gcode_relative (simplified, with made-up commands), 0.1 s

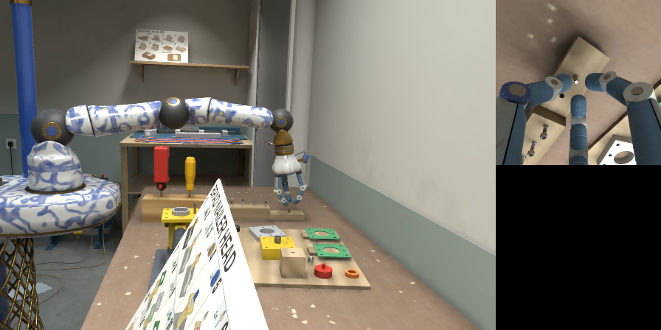R 755 12 64, 16 0 -99, 2 -100 1, 18, tips 0 -17 147, 15 8 146, -15 9 146. Base. Camera 443 -1198 400, 14 97 -18, 99 -14 3

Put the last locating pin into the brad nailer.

G91 G1 X0.0 Y0.0 Z-4.8 A0.0 B0.0 C0.0 S17.6
